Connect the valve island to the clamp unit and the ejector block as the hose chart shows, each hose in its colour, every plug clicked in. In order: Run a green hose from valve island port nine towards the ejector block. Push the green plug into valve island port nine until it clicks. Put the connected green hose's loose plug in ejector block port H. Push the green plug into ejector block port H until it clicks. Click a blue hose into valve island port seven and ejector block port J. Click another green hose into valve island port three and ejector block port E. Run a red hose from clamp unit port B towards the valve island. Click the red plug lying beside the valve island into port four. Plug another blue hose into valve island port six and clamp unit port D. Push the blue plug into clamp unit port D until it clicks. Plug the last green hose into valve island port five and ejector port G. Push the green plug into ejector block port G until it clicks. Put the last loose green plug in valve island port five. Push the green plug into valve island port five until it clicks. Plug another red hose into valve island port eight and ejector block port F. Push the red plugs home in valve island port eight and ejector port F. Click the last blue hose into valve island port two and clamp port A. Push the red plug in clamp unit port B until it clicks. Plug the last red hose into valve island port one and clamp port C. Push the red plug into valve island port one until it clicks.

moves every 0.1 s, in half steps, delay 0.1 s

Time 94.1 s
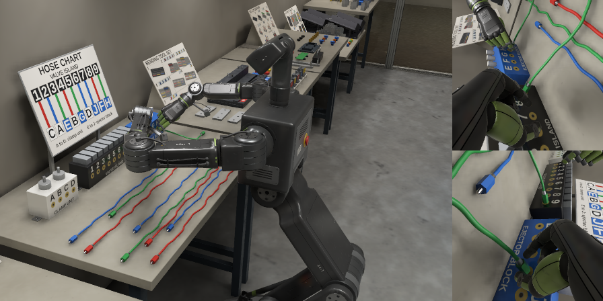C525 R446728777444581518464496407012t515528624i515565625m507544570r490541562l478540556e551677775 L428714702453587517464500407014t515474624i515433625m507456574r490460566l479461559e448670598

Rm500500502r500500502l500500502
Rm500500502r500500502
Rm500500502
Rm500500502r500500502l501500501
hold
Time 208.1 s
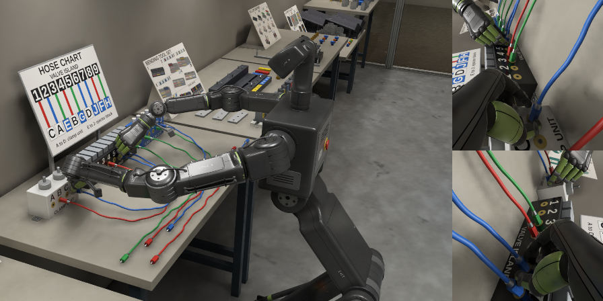C525 R414726706450585517462497407011t515528624i515566626m506544574r490540566l478539560e518674737 L388726639448580531454505411010t515471624i515434625m506457573r490459565l479461559e468682574

L541504489495480491500t500500501r500501501
Rt501498501 L526500494498488494500t502500500
hold
hold
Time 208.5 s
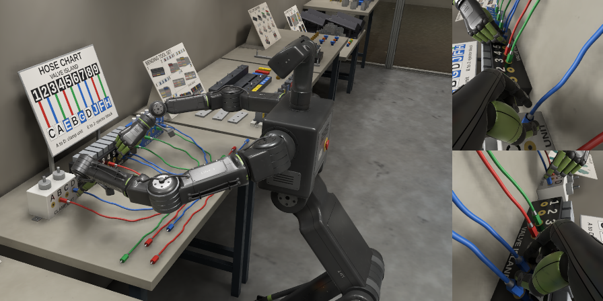C525 R414726706449584517462497407012t515528625i515566626m506544574r490540566l478539560e518674737 L394727636449583523464504407010t514471625i515434625m506457574r490460566l479461559e471683566

Lt501501500
hold
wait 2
Rt500498500 Lt500495500i500504500
L505496502
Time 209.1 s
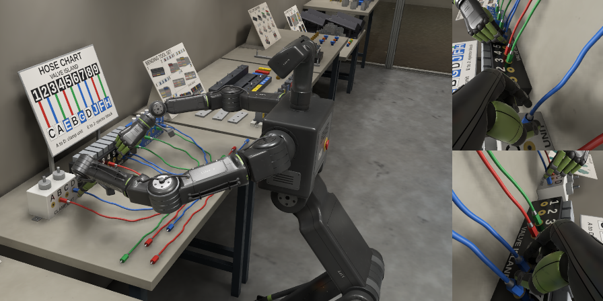C525 R414726706450585517463497407011t515528625i515566626m506544574r490540566l478539560e518674737 L394727637449583523464504407011t515472624i515435625m506457574r490460566l479461559e471683566

Lt500495500i500504500
Lt500496500i501504500
L503498501t500496500i501504500
Rt501498500 Lt499496500i500504500
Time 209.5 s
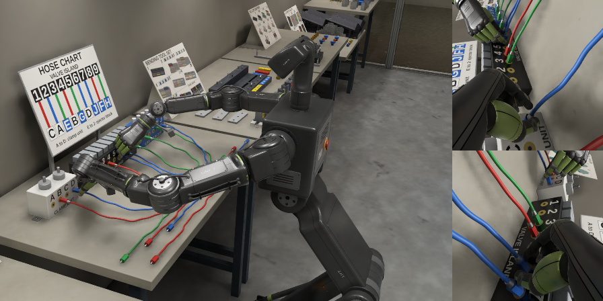C525 R414726706449585517463497407011t515528625i515566626m506544574r490540566l478539560e518674737 L394727637449583523464504407002t515466624i516440625m506457574r490460566l479461559e471683566

Lt499500500i500504500
Lt500501500i500504500
Li500505500
Li500505500
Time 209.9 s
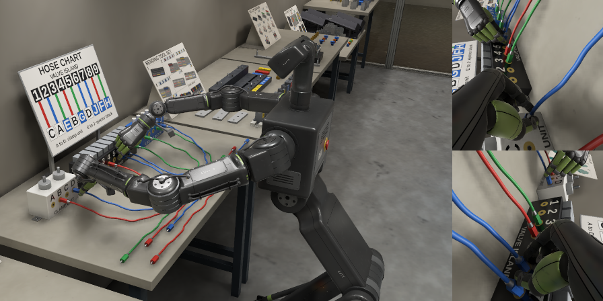C525 R414726706449585517463497407011t515528624i515566626m506544574r490540566l478539560e518674737 L394727637449583523464504407000t515466625i516444626m506457574r490460566l479461559e471683566

Rt500498500 Lt500492498i501505498
Lt502481493i503514493m500500497r500500497l500499498
Lt502474491i504521490l501500497
L501494502t502476491i504522490m501500497r500500497l501500497
